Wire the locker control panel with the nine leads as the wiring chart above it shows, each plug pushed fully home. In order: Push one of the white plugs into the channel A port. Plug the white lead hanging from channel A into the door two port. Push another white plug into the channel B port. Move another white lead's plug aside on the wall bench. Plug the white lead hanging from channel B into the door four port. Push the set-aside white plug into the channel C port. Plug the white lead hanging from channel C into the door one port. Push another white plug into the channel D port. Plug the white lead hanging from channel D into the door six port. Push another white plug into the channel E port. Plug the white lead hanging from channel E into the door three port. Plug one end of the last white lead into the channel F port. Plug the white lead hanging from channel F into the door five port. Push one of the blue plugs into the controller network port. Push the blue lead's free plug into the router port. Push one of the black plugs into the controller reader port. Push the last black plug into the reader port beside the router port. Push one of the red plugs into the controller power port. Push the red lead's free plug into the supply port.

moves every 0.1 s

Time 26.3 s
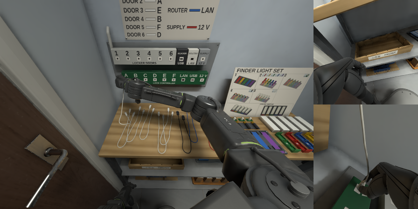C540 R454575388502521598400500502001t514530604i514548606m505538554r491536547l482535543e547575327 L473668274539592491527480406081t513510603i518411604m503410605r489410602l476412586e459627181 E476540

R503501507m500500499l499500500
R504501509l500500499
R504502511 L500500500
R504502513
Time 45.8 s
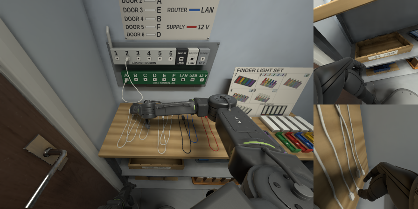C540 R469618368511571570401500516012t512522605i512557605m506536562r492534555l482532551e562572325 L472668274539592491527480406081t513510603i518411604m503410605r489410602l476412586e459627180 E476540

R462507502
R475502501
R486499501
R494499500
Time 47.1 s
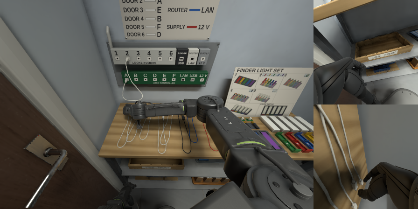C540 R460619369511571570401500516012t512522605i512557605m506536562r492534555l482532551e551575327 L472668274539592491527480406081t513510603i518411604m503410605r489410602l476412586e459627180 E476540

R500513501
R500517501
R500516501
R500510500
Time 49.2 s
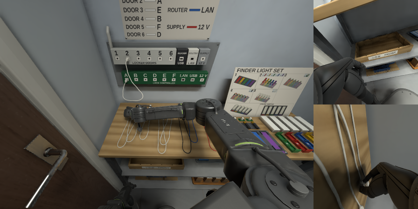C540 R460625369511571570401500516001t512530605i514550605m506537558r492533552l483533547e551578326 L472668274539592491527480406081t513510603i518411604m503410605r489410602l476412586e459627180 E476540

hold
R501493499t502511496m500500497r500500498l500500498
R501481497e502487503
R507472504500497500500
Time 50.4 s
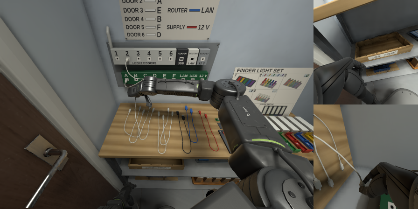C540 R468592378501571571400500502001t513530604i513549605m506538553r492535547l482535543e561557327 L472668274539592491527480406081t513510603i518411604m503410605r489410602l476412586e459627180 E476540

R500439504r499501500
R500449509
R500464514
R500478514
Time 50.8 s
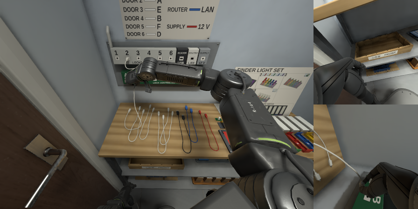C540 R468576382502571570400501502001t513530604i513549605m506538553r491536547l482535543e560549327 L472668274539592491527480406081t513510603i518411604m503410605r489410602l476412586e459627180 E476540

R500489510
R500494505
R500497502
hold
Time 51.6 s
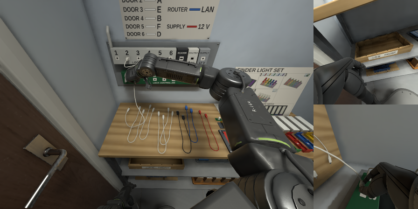C540 R468574384502571571400500502001t513530604i513549605m506538553r491536547l482535543e559548327 L472668274539592491527480406081t513510603i518411604m503410605r489410602l476412586e459627180 E476540

hold
R499499498
hold
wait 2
R500499501
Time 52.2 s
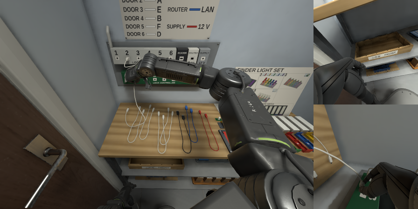C540 R468574384502571571400500502001t513530604i513549605m506538553r491536547l482535543e559548327 L472668274539592491527480406081t513510603i518411604m503410605r489410602l476412586e459627180 E476540

R500498503
R500498505
R500499506502500500500
R499500504508500500500
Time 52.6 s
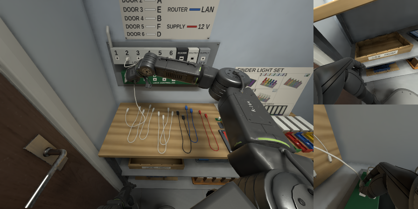C540 R468574386502571571400500502001t513530604i513549605m506538553r491536547l482535543e558548327 L472668274539592491527480406081t513510603i518411604m503410605r489410602l476412586e459627180 E476540

R499501502516500500500
R500501500522500500500
R500502500525500500500
R500502499526500500500
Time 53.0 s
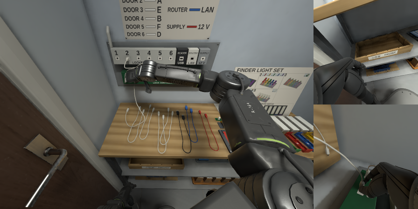C540 R468574387502555583400500502001t514530604i513549605m506538553r491536547l482535543e560551327 L472668274539592491527480406081t513510603i518411604m503410605r489410602l476412586e459627181 E476540

R500502499526500500500
R500502499526500500500
R500502499525500500500
R500502499518500500500e503516499
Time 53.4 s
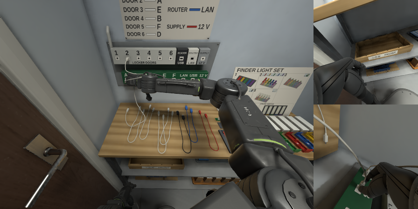C540 R468574387502530595400500502001t514530604i513549605m506538553r491536547l482535543e562558327 L472668274539592491527480406081t513510603i518411604m503410605r489410602l476412586e459627181 E476540

hold
hold
hold
R500499500501500500500
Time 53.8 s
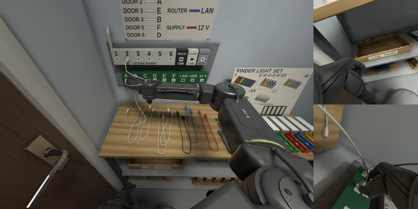C540 R468575387502521598400500502001t514530604i513549605m506538553r491536547l482535543e562560327 L472669274539592491527480406081t513510603i518411604m503410605r489410602l476412586e459627181 E476540

hold
hold
hold
R501501500t501519493i503483493m500500501
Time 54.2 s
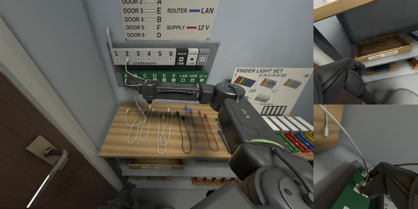C540 R468575387502521598400500502001t514530605i513549605m506538553r491536547l482535543e562561327 L472669274539592491527480406081t513510603i518411604m503410605r489410602l476412586e459627180 E476540

R502502501t502528486i505473486
R502502503t503531484i506471484
R502501505
R502501507i506471483m500500499
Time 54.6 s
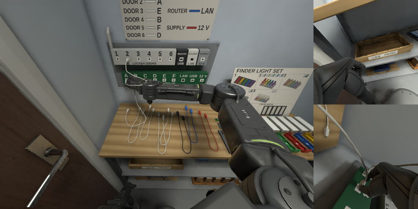C540 R468575388502520598400500502000t514531604i513549605m506538553r491536547l482535543e563561327 L472669274539592492527480406081t513510603i518411604m503410605r489410602l476412586e459627181 E476540

R502502509
R503503511
R504503512
R504503513
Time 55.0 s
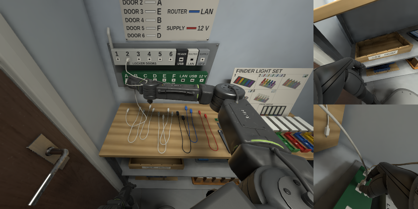C540 R468576390501520598400500501000t514532604i513549605m506538552r491536547l482535543e563562328 L472669275539592492527480406081t513510603i518411604m503410605r489410602l476412586e459628182 E476540

R503503514
R503502514
R502502514
R502502512
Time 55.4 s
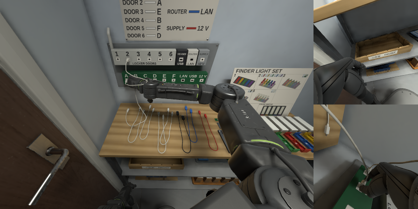C540 R468576391501520598400500501000t514532604i513549605m506538552r491536547l482535543e562562328 L472669275539592492527480406081t513510603i518411604m503410605r489410602l476412586e459628182 E476540

hold
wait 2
R502503508t501516494i503484494
R501502505t500501500i500499500
R500501503t500499500i500501500
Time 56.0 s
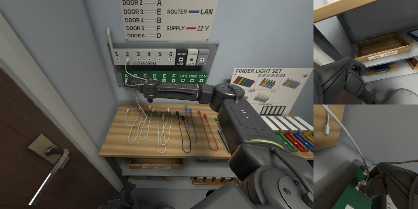C540 R468575391501520598400500501000t513531604i514550605m506538552r491536547l482535543e562561328 L472669275539592492527480406081t513510603i518411604m503410605r489410602l476412586e459628182 E476540

R500500500t500498500i499501500
R499499496i500501499
R500496492t501498500i500502500
R501488484t500493500i500506500m500499504r500500501l500500501
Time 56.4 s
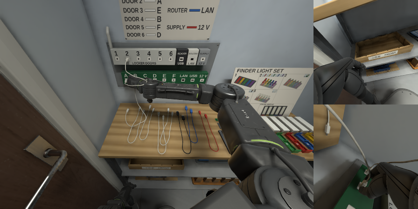C540 R468576389502521598400500502004t513528604i513553605m506538552r491536547l482535543e562561327 L472669274539592491527480406081t513510603i518411604m503410605r489410602l476412586e459627180 E476540

R505480477m500499503r500498505l500498505
R520480470t499495500i499503500m500498506l500499504e524487494
R537486467m499500505r500499503l500499502
R550497468i500499500m499500505r500500502l501499502
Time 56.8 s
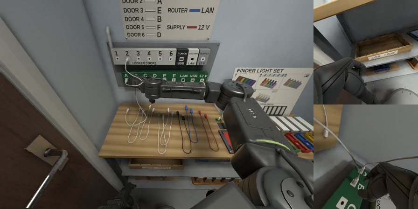C540 R473570381502520598400500502012t513522604i512558605m506536558r491534552l481533547e569558325 L473668274539592491527480406081t513510603i518411604m503410605r489410602l476412586e459627180 E476540

R554507471499501500500m500500502r501499502l501499502
R545520480493501500500m500500502
R531533490486502500500r500500502l500500502
R516547500481502500500
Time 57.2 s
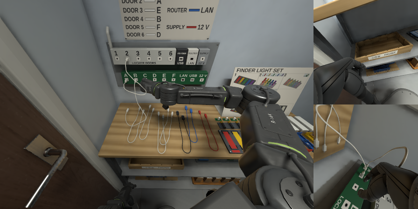C540 R488575374502526597400500502012t513522604i513557605m505536561r492533554l482532549e583559319 L472668274539592491527480406081t513510603i518411604m503410605r489410602l476412586e458627181 E476540

R506556507478502501500m500501501e499509500
R502561510477502501500m500501501r500500501e494510503
R500563511477502501500e490510505
R499562511477502501500e488510506
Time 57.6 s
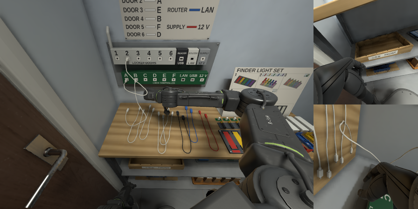C540 R490595377504549587400500505012t513522604i513557605m505537562r492533555l482533550e582562319 L472668274539592491527480406081t513510603i518411604m503410605r489410602l476412586e459627180 E476540

R497560511477502501500
R488553511480502501500
R475544510485502501500
R460531508491501500500
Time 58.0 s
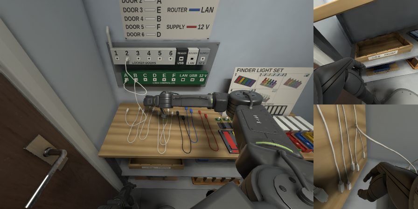C540 R487614381505568574400500507012t513522604i513557605m505537562r492533555l482533550e575566322 L472668274539592491527480406081t513510603i518411604m503410605r489410602l476412586e459627180 E476540

R450519506
R452509504
R461503503
R475501501
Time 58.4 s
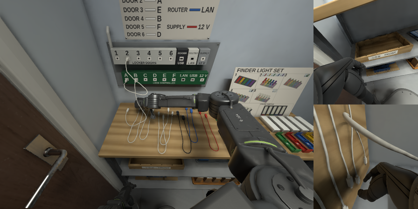C540 R473619383506571570400500508012t513522604i513557605m505537562r492533555l482533550e561569326 L472668274539592491527480406081t513510603i518411604m503410605r489410602l476412586e459627180 E476540

R486500500
R493499499
hold
hold
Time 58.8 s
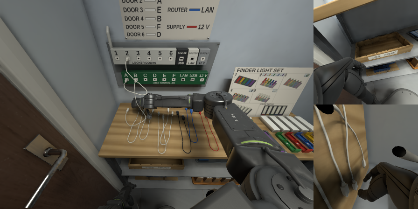C540 R469619383506571571400500508012t513522604i513557605m505537562r492533555l482533550e557570327 L472668274539592491527480406081t513510603i518411604m503410605r489410602l476412586e459627180 E476540

hold
hold
R499507501
R499513502
R499517502
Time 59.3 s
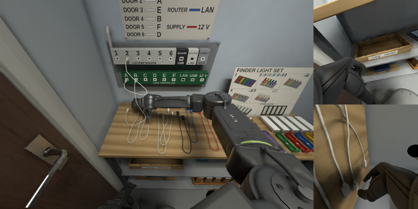C540 R469621384506571571400500508012t513522604i513557605m505537562r492533555l482533550e557571327 L472668274539592491527480406081t513510603i518411604m503410605r489410602l476412586e459627180 E476540

R500515501
R500510499
hold
hold
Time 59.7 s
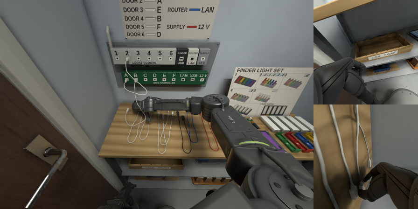C540 R469625384506570571400500508012t513522604i513557605m505537562r492533555l482533550e556573326 L472668274539592491527480406081t513510603i518411604m503410605r489410602l476412586e459627180 E476540

hold
Rt500502500i500497500
Rt500504500i500495500
Rt500504500i500495500
Rt500504500i500495500
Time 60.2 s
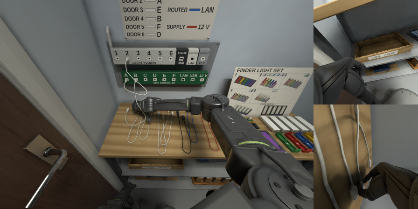C540 R469625384506570571400500508007t513525604i513553605m505537562r492533555l482533550e556573326 L472668274539592491527480406081t513510603i518411604m503410605r489410602l476412586e459627180 E476540

Rt500504500i501495500
Rt500504500i501495500
Rt500504500i501494500
Rt500503499i500496498
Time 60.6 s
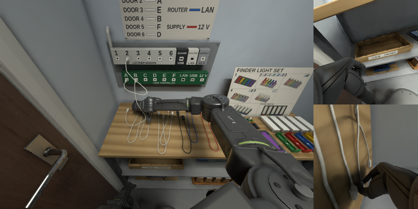C540 R469625384506570571400500508003t513528605i514549606m505537562r492533555l482533550e556573326 L472668274539592491527480406081t513510603i518411604m503410605r489410602l476412586e459627180 E476540

Rt501507497i501492496m500500498r500501498l501501498
Rt501510496i502490495m500500497r500500497
Ri502491497
Rt501511497m500500497r500500498l500500498
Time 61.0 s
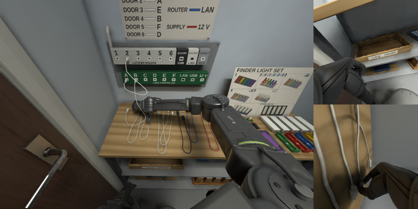C540 R469625384506570571400500508002t513528604i514548605m505537560r492534553l482533548e556573326 L472668274539592491527480406081t513510603i518411604m503410605r489410602l476412586e459627180 E476540

Rt501510497i501491497m500500497r500500498l500500498
Rr500500498
hold
Rm500500498r500500498l500500498
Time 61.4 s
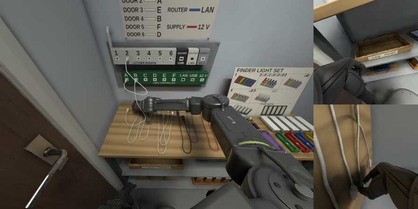C540 R469625384506570571400500508002t513529604i514548605m505537557r492533551l482533546e556573326 L472668274539592491527480406081t513510603i518411604m503410605r489410602l476412586e459627180 E476540

hold
R498494499e497493502
R494486497500498500500m500500498r500501498l500501498
R486482494500495500500
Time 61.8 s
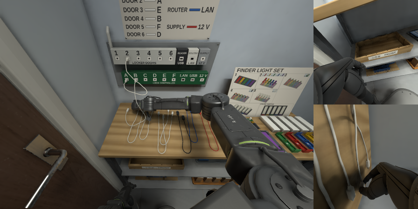C540 R468623384505570571400500507002t513529604i514548605m505537555r492534549l482534544e556572327 L472668274539592491527480406081t513510603i518411604m503410605r489410602l476412586e459627180 E476540

R477487490500492500500
R468492487500489500500m500501498r500501499l500501499
R464497485500488500500
R462498485500487500500
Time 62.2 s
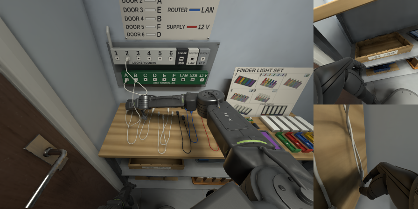C540 R457621380497571571400500495002t513529604i514548605m505538553r492535547l482535543e551569328 L472668274539592491527480406081t513510603i518411604m503410605r489410602l476412586e459627180 E476540

R462498484500487500500
R462499484500487500500r499501500
R463500485500487500500
R470505487500489500500
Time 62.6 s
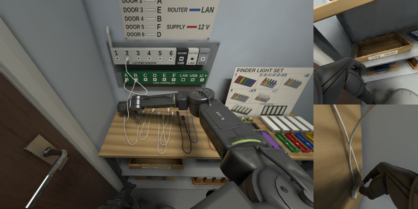C540 R445621376487571570402501481002t513529604i514548605m505538552r491536547l482535543e542567328 L472668274539592491527480406081t513510603i518411604m503410605r489410602l476412586e459627180 E476540

R481512491
R491514495
hold
hold
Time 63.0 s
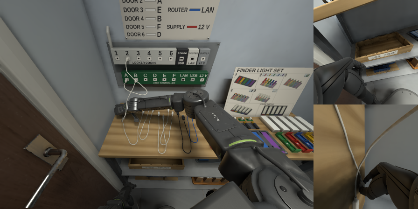C540 R441625374484571569403501476002t513529604i514548605m505538552r491536547l482535543e537568328 L472668274539592491527480406081t513510603i518411604m503410605r489410602l476412586e459627180 E476540

hold
hold
hold
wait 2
Rt502507498i501493498
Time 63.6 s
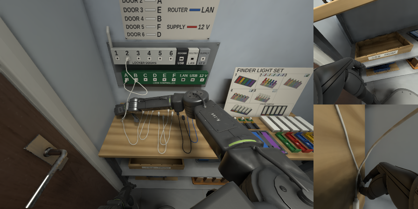C540 R441625374484571569403501477002t513529604i514548605m505538552r491536547l482535543e537569328 L472668274539592491527480406081t513510603i518411604m503410605r489410602l476412586e459627180 E476540

Rt500502499i500497499
Rt500499500i500501500
Rt500499500i500501500
Rt500498500i500502500
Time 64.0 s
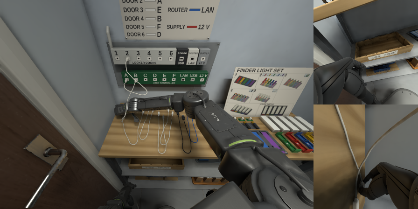C540 R441625374484571569403501477005t513527604i513550605m505538552r491536547l482535543e537569328 L472668274539592491527480406081t513510603i518411604m503410605r489410602l476412586e459627180 E476540

Rt500498500i500502500
Rt500495500i500506500m500500501r500499501l500499501
Rt500496500m500497503r500499504
Ri499504500m500500505r500499503l501498504
